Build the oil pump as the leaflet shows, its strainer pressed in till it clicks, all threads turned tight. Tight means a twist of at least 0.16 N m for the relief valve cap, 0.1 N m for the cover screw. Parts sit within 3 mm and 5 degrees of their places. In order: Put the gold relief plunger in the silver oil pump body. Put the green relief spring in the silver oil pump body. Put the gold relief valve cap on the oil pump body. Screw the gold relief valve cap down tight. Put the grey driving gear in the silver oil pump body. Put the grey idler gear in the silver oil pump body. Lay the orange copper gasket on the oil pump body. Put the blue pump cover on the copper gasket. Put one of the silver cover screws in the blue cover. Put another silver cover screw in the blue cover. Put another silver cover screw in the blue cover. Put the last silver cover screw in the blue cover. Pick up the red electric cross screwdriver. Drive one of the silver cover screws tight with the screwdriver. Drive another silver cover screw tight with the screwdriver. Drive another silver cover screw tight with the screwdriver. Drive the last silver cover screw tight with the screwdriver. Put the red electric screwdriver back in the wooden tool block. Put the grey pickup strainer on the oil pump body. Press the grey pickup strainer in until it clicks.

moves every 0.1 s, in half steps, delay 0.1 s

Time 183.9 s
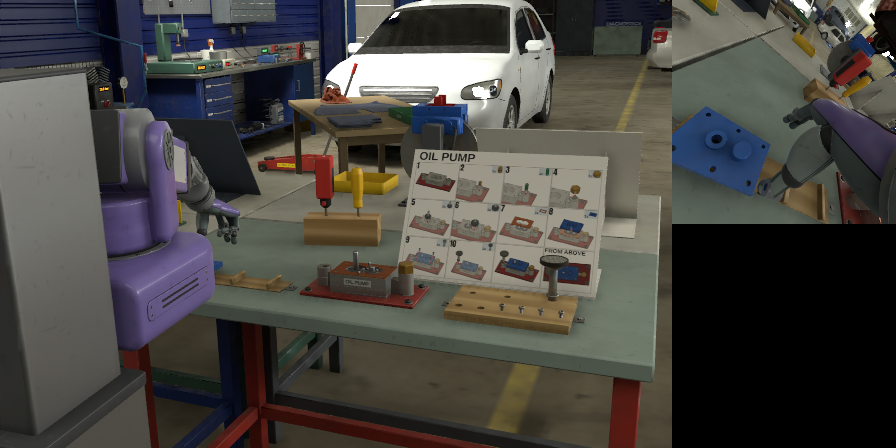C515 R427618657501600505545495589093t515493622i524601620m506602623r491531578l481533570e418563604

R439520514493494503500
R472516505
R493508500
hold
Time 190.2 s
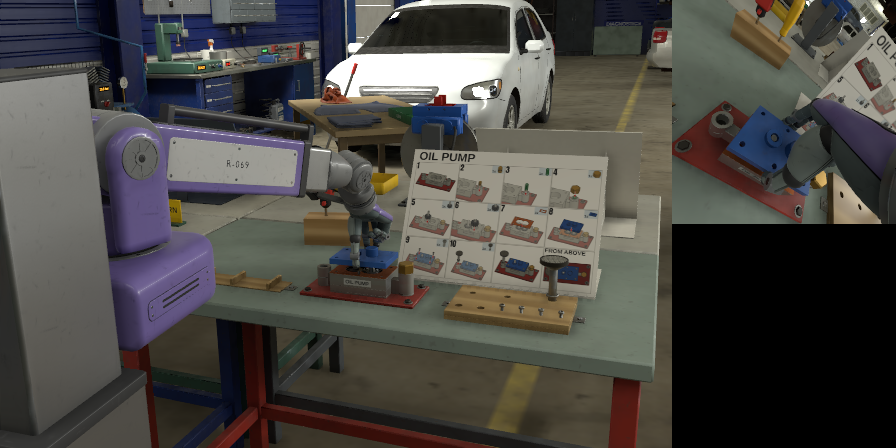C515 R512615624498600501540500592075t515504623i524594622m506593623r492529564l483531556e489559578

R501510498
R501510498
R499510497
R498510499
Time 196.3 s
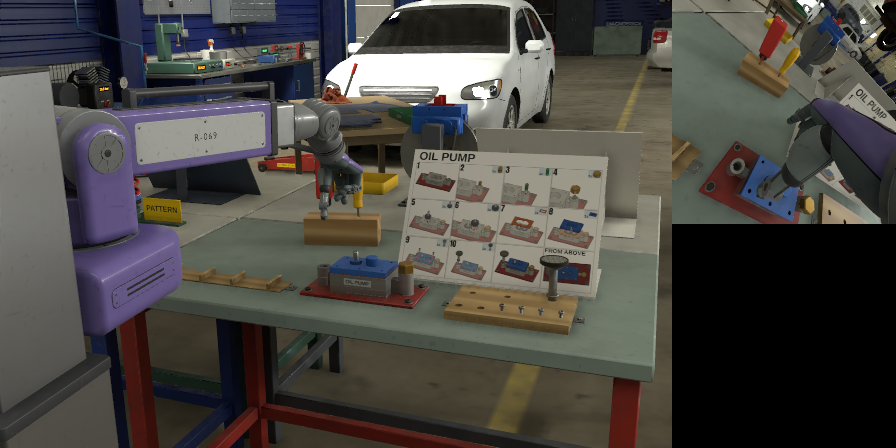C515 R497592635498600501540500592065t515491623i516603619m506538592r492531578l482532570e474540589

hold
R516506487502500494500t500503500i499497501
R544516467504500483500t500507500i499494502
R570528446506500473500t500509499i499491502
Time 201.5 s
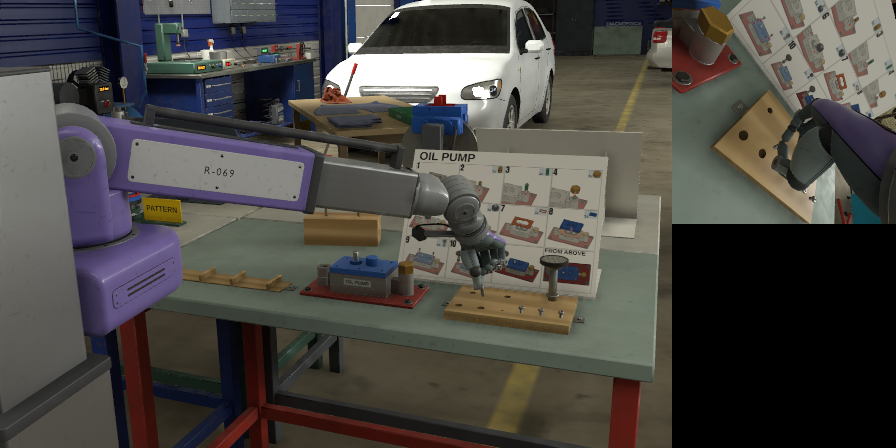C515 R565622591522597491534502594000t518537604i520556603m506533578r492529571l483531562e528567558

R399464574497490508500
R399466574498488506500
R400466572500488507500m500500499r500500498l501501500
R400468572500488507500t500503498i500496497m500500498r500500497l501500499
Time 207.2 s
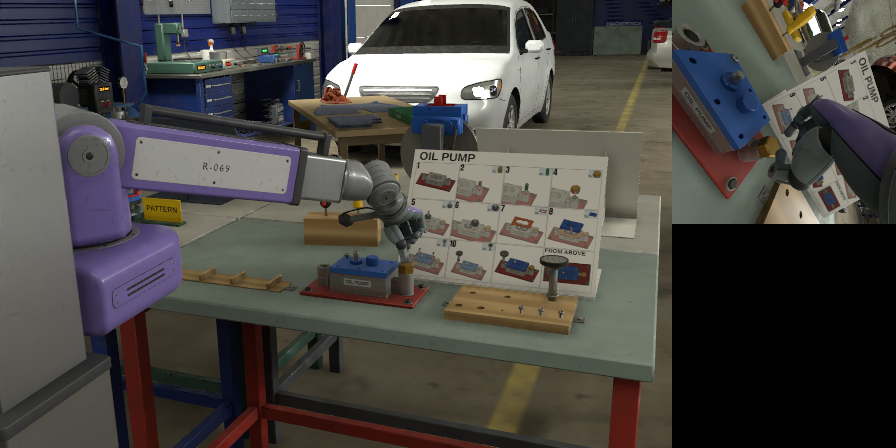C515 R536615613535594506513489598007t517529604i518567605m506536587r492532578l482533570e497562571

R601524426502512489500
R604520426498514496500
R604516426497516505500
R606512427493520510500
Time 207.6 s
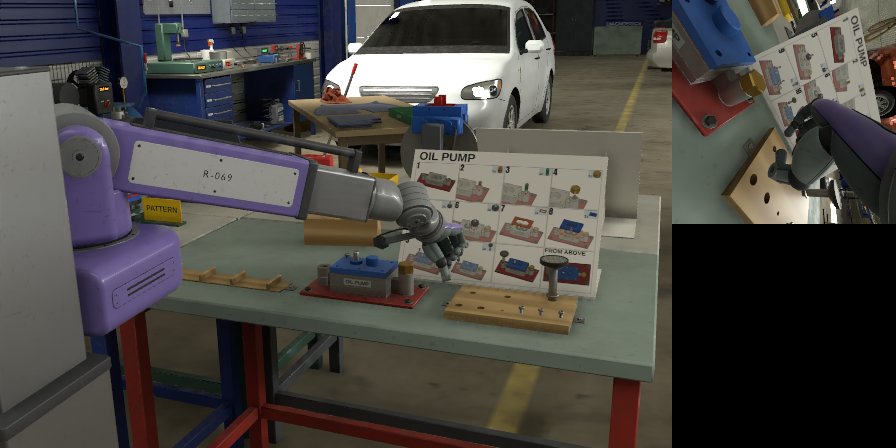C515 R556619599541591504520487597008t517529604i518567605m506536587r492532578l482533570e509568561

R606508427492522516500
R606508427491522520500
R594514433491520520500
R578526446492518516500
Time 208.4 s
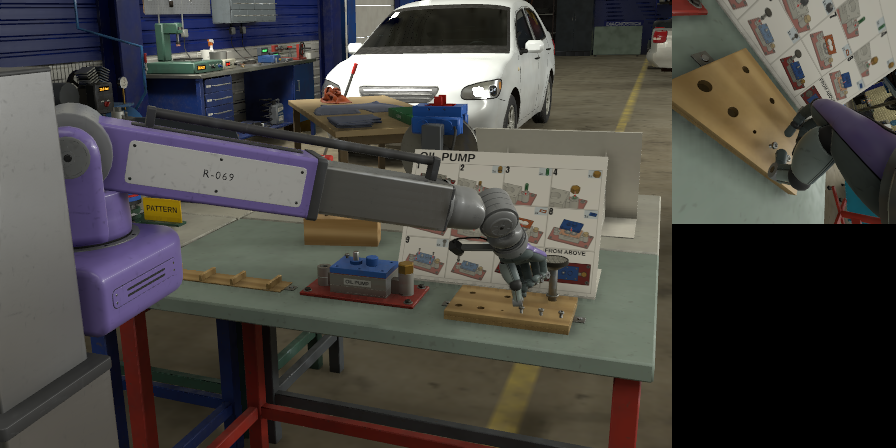C515 R585626579523597490541500591008t517529604i518567605m506536587r492532578l482533570e542570550

hold
hold
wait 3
R497498501
hold
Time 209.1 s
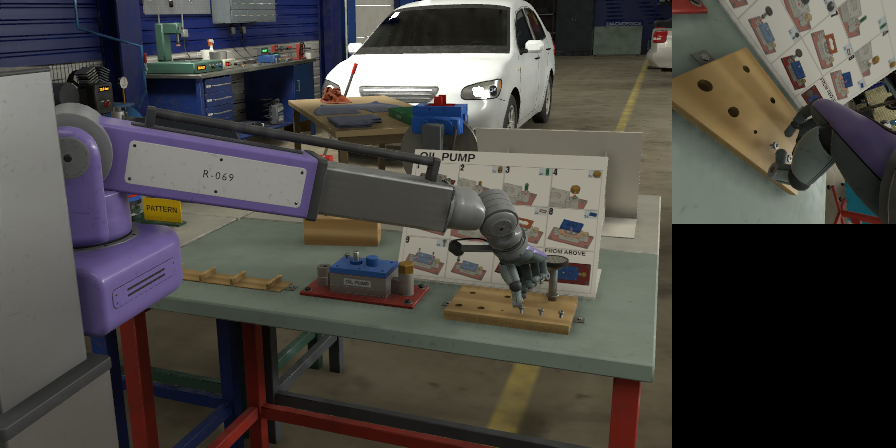C515 R585627579523597490541500591008t517529604i518567605m506536587r492532578l482533570e542571551

hold
hold
R500514500t500502500i500498499
R501526498t500505500i500495499
R501524498
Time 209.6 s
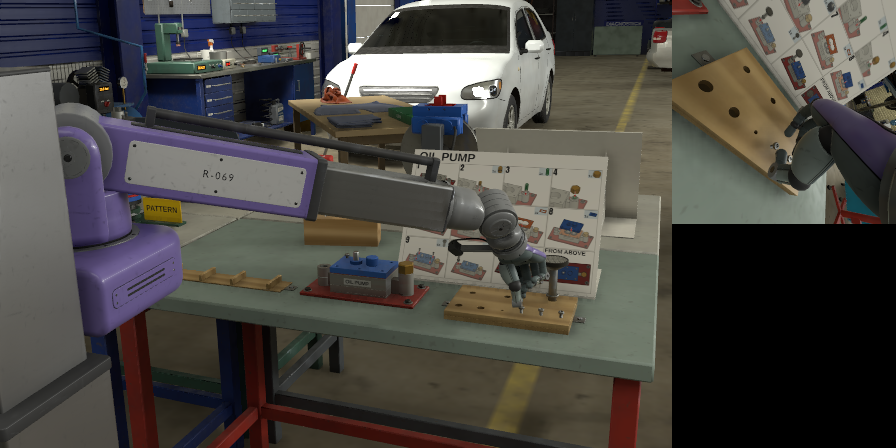C515 R584627579523597490541500591007t517529604i518566605m506536587r492532578l482533570e541571551

Ri501495499
Rt500502500i501495499
Ri501495499
Rt500502500i500496499
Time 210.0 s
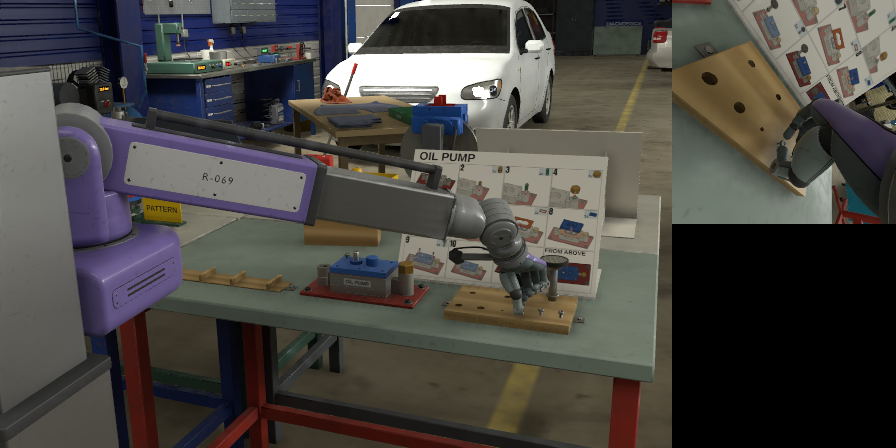C515 R585630579523597490541500591000t517534604i519561604m506536587r492532578l482533570e542574551

Rt500503500i500496499
Rt500504500i500496499
Rt500499499i500499500
Rt501501498i501498499m500499498r500499498l501500499
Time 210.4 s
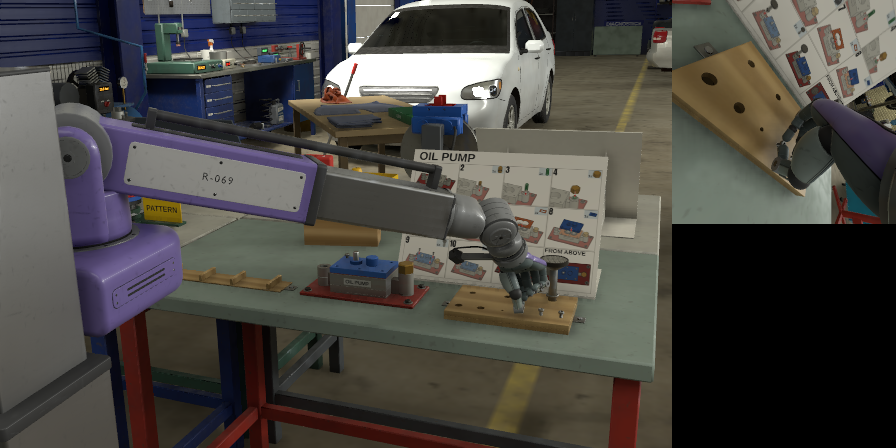C515 R585630579523597490541500591000t517536605i519556603m506537587r492532578l482533570e542574551

Rt501503497i501498498m501498496r500499496l501499496
Ri501496498m501498496l502499496
Rt500504499m501498496r500499496l502499496
Rm500498496r500499496l501500496
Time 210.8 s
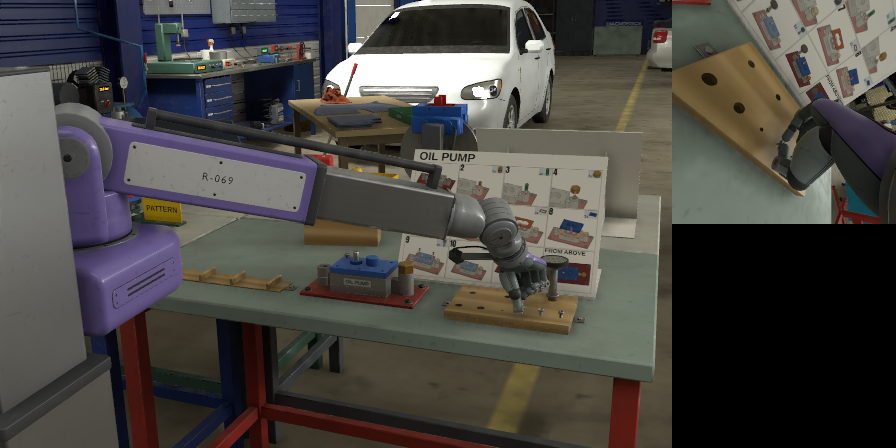C515 R585630579523597490541500591000t518537603i520556603m507535583r492531575l482532567e542574551

Rm500498496r500499496l501499496
Rm500499496r500499496l501499496
Rm500499496r500499496l501500497
hold
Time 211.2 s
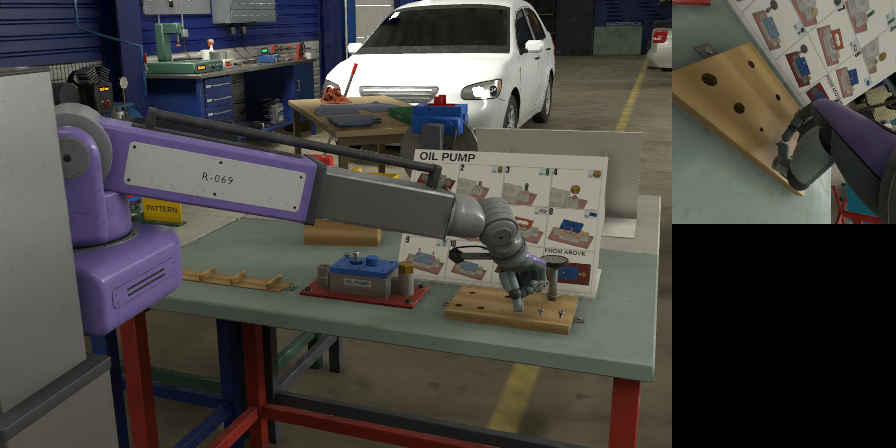C515 R585630579523597490541500591000t518538604i520556603m507533578r492529570l483530561e542574551

R500502500m500500496r500500496l500500499
R499500502
R495484504
R488470511m500500498r500500497
R466462532502496501500
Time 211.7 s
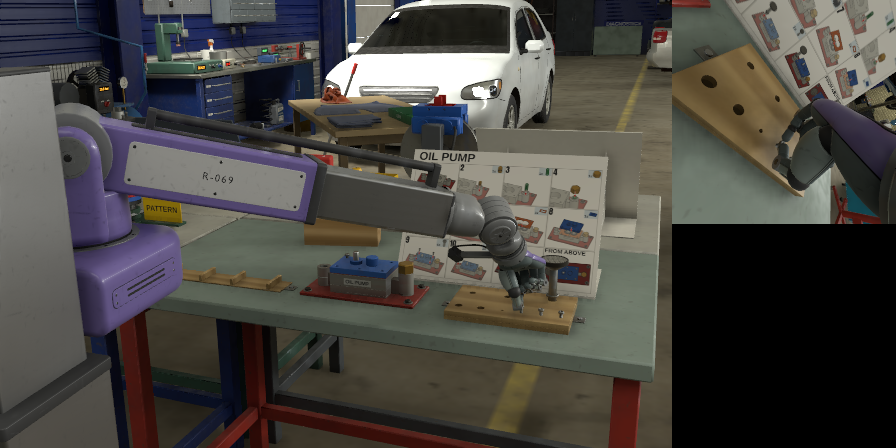C515 R584629579523597490541500591000t518538604i520556603m507533574r492529567l483530559e542573551

R443466555501490503500
R423472574501488503500t500504498i500495497
R415476582501486503500
R411478585503486502500
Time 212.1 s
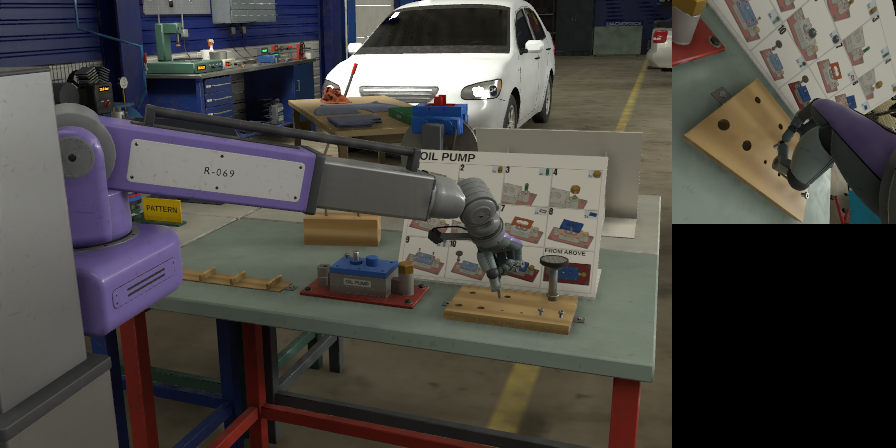C515 R573623590522597491536500593000t518537604i519555603m507533573r492529566l483530559e534568557

R412478583503486502500
R412478583504486505500
R412478580503484507500
R408476578503482509500
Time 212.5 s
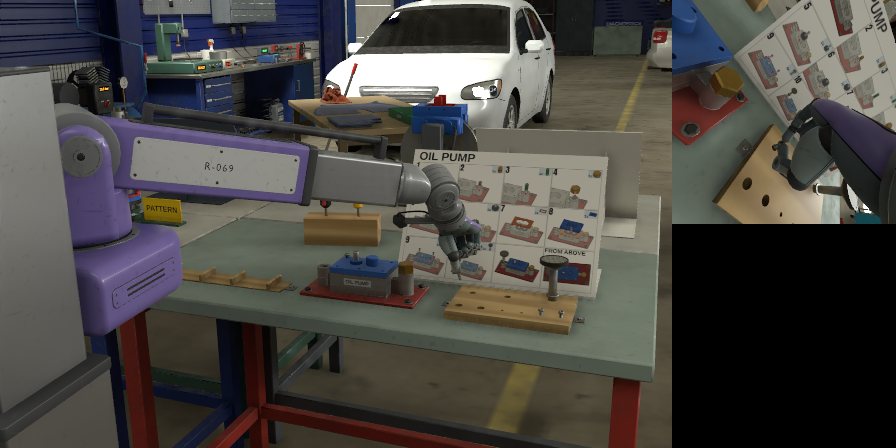C515 R557619606521598495527500596000t517537605i519555603m507533572r492529566l483530559e522564568

R406472574503480509500
R405470566503478514500
R402474559503476517500
R412488547502476518500
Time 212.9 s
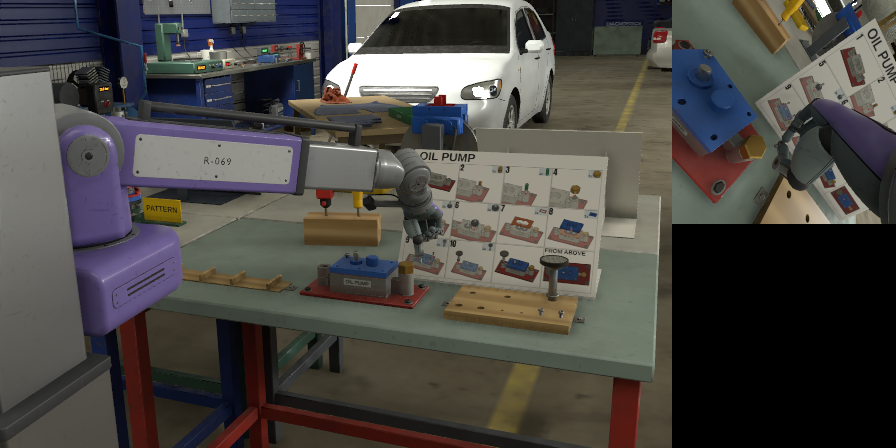C515 R539614620515599498514500599000t517537605i519555603m507533572r492529566l483530559e511560578

R431502533502480516500
R460510519502488511500
R483508508
R497504501
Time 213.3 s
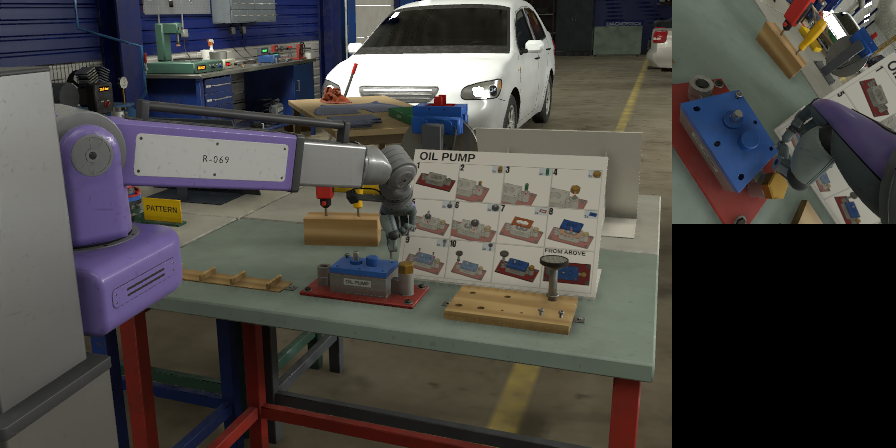C515 R527614626507600500503500600000t517537605i519555603m507533572r492529566l483530559e506559583

hold
R501500498
hold
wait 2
Rt501505496i501496498
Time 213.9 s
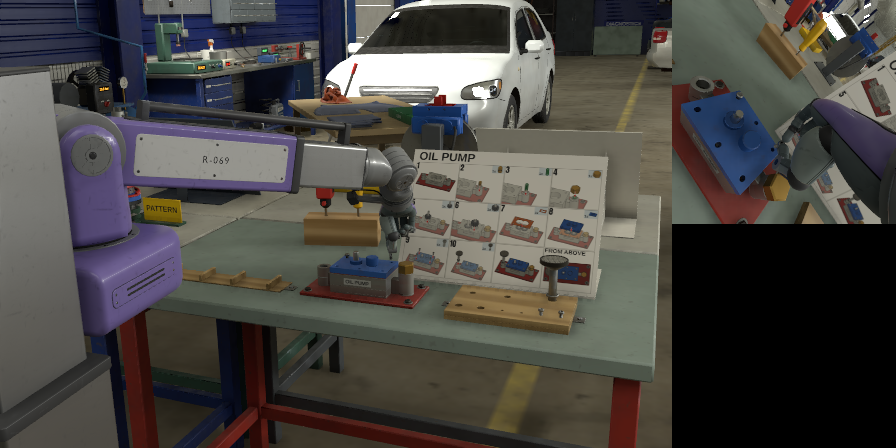C515 R527615626506600501503499600000t517537605i519555603m507533572r492529566l483530559e507560583

R499500497
hold
hold
hold
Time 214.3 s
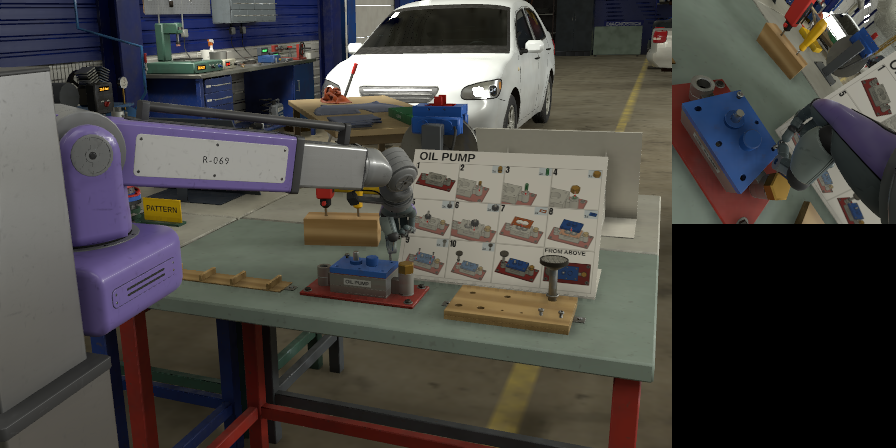C515 R527615626506600501503499600000t518538604i520556604m507533572r492529566l483530559e507560583

R503502499498500506500
R506504499496500509500
R506508499
R501510498
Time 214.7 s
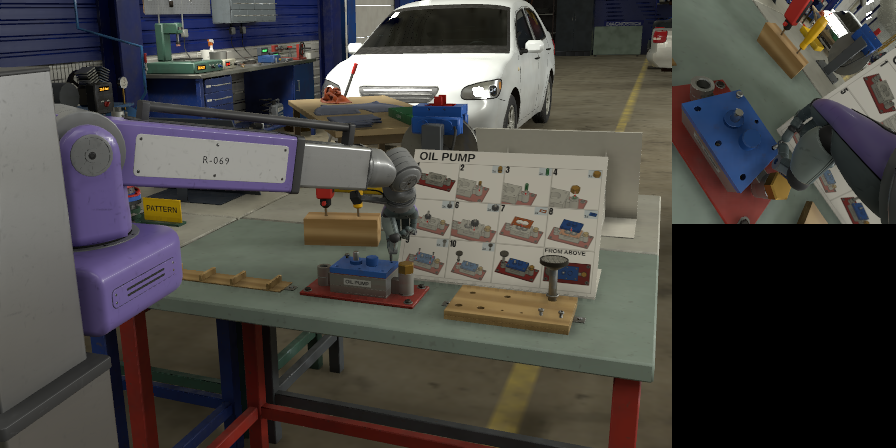C515 R527616626502600499503501600000t518538604i520556604m507533572r492529566l483530559e508560584

R499512497
R498512499
R500508500
R500502500
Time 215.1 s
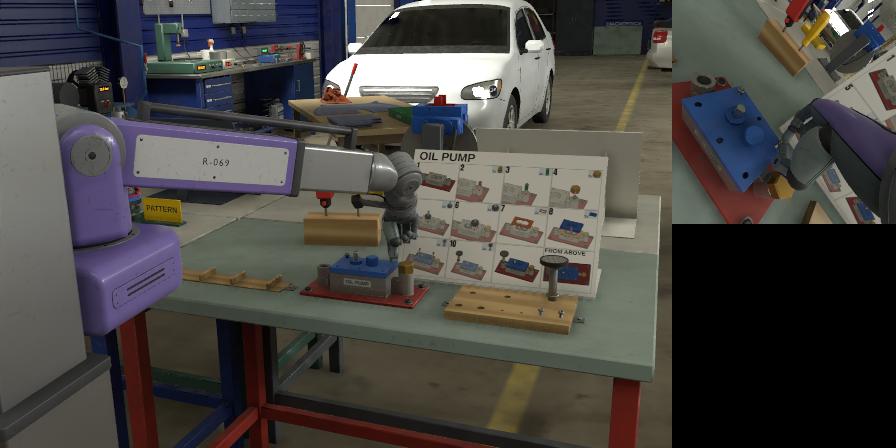C515 R527618625502600499503501600000t518538604i520556604m507533572r492529566l483530559e509562584

hold
Rt499504497
hold
Rt500502499i500498499r500500499
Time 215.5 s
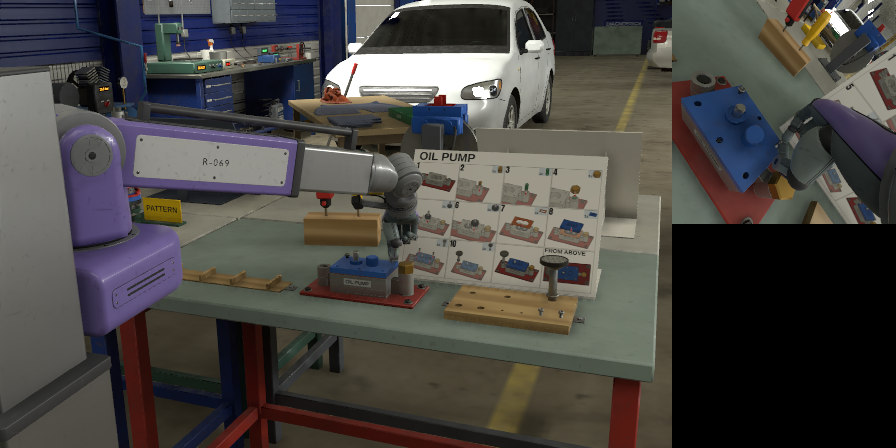C515 R527618626502600499503501600000t518538604i520556604m507533572r492529566l483530559e509562584

R500500500t501500500i500499500r499500500l499500500
Rt501499500i500501500r499500500l499500500
Rr500500499l501500500
Rt500498500i500502500r501500500l501500500
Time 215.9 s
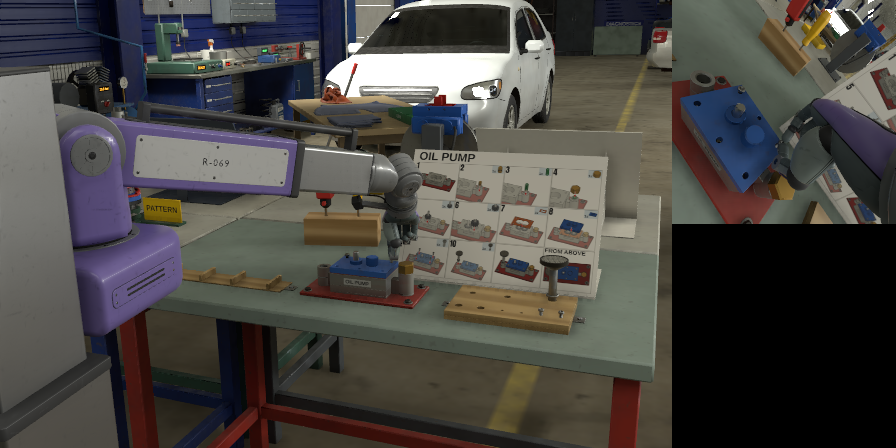C515 R527619626502600499503501600000t518537604i519556604m507533572r492529566l482530559e509563584

Rt500495501i499505501m500501506r500500503l501500502
Rt500493500i499508501m500502509l501499506
Rt499491500i498509501m500503509r499499506l500501509
Rt499495499m500501503r500500505l500502506
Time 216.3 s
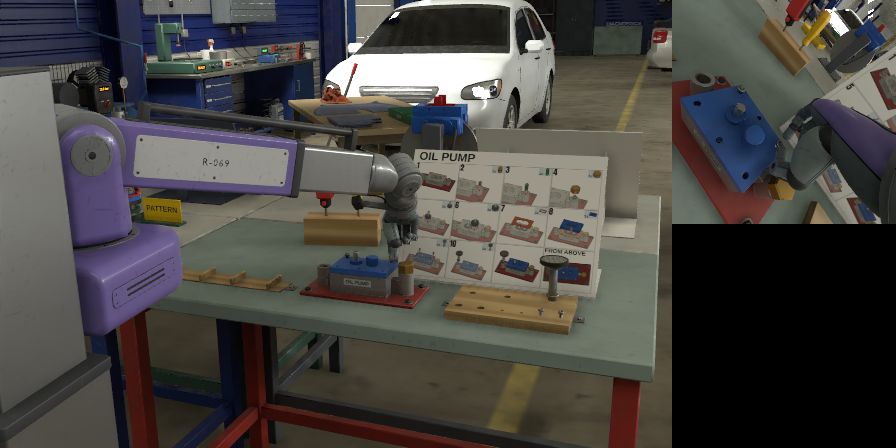C515 R527619626502600499503501600002t518531604i519562605m507534579r492529570l483530562e509563584

Rm499501503r500501503l500501505
R502498494t500501500m499501503r500501502l500501502
R521488473505500493500r499501502l500501502
R545478448507502486500m500501503r499501502l500501502
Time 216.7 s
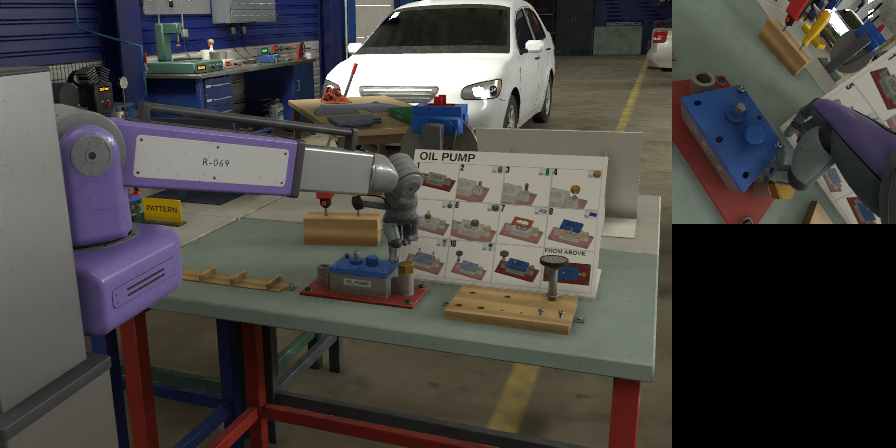C515 R528618625502600499503501600008t517528604i518567605m506535583r492530575l482531567e509563584

R565480426507504478500r500501502l500501502
R575488415509504477500m500501502r500501502l500501502
R578496410508504474500l500501502
R581498410508506474500m500500501
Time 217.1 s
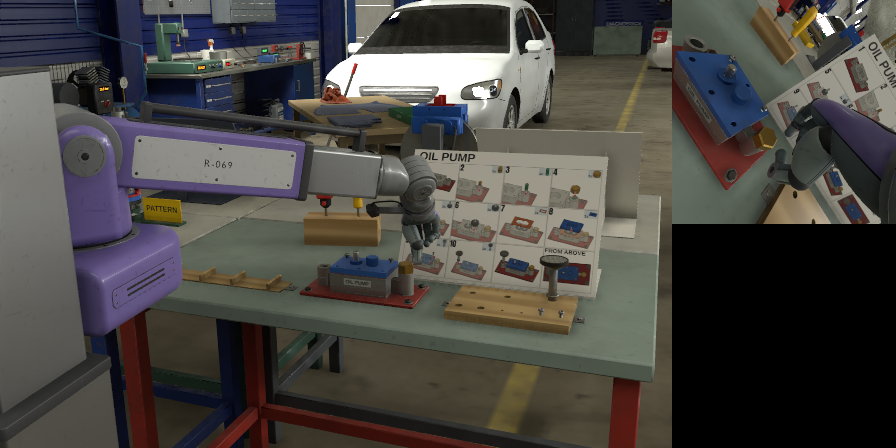C515 R541615612515599504505495600008t518529604i518567605m506536586r492531578l482532569e513561572

R583502414507508476500m500500501
R586504416505512479500
R590506421501516484500
R595508424500520490500
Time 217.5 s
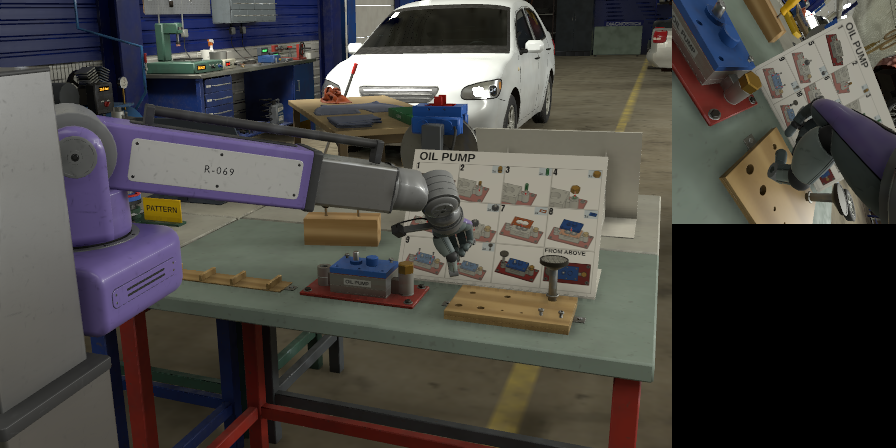C515 R557616596530595507509489599008t518529604i518567605m506536587r491531578l481533570e519564557

R599512432495524497500
R604516440493528503500
R605520448490534508500
R605526453489536512500
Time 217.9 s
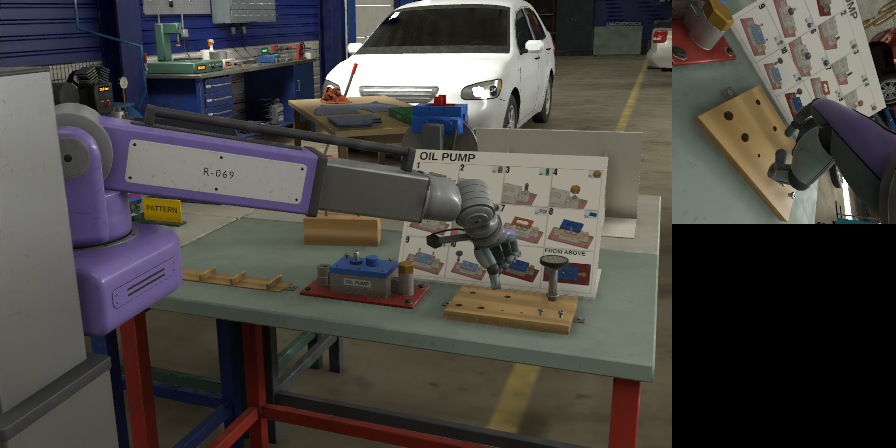C515 R576619583531595500525492597008t518529604i518567605m506536587r491531578l481533570e532566549

R589534461489532512500
R568536471492524509500
R537528484495514504500
R513516495
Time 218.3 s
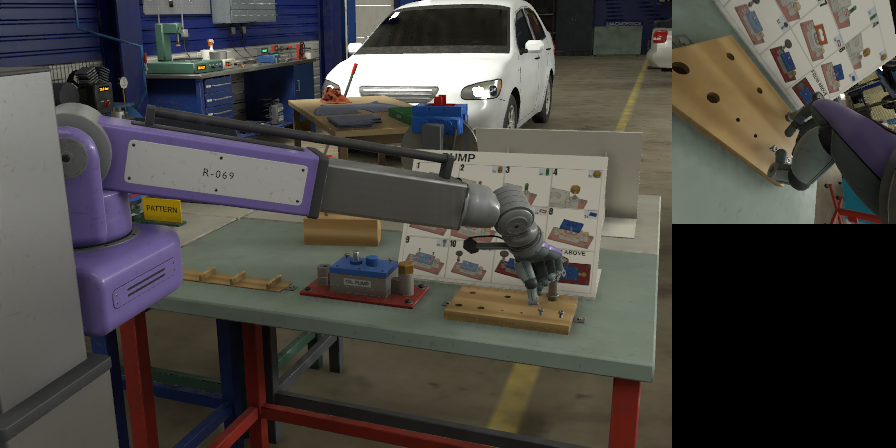C515 R592625576523597489543500591008t518529604i518567605m506536587r491531578l481533570e547569548

hold
R497500501500500500500
hold
hold
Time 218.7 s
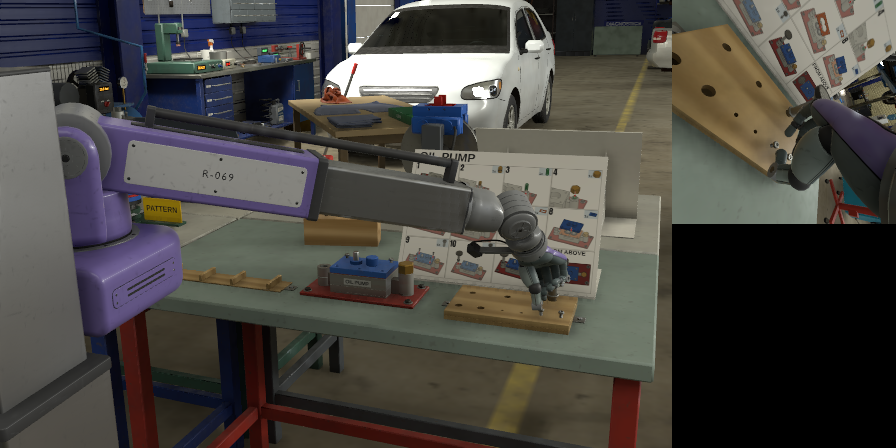C515 R593627575523597489544500590008t518529604i518567605m506536587r491531578l481533570e549571548

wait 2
R499498502
hold
R499496502
R497496501
hold
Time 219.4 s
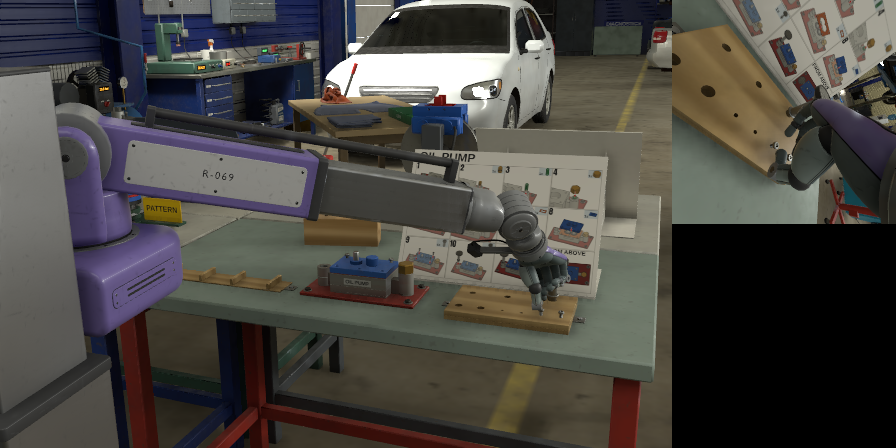C515 R593627575523597489544500590008t518529604i518567605m506536587r491531578l481533570e549571549

hold
hold
R500514500t500503500i501496499
R500528500t500505500i501495499
R500526500i501495499
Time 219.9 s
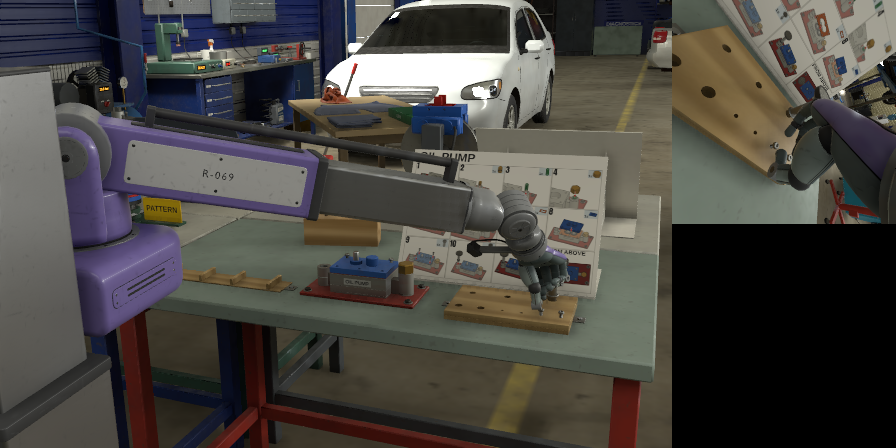C515 R593627575523597489544500590007t518529604i518567605m506536587r491531578l481533570e549571549

Ri500495499
Ri500495499
Rt500501500i501495499
Rt500502500i501496499
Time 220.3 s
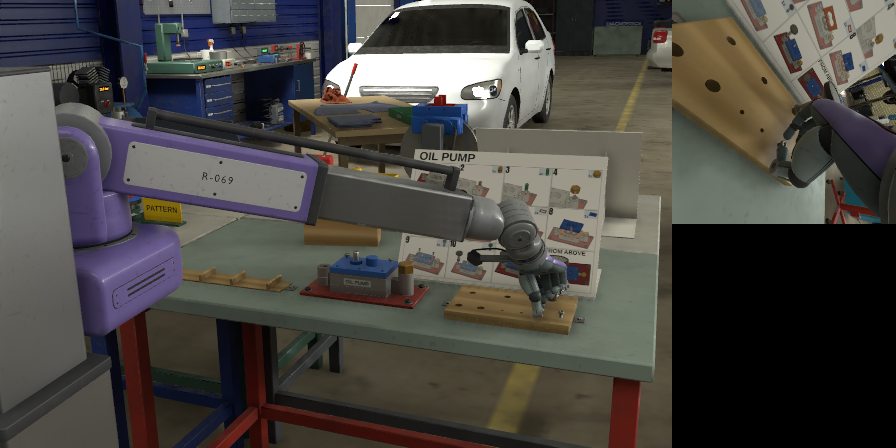C515 R593631576523597489544500590000t518534604i519560604m506536587r491531578l481533570e549574549

Rt500503500i501496499
Rt500504500i500496499
Rt500500499i500499499
Rt500502498i500498499m500499497r500499497l501499498
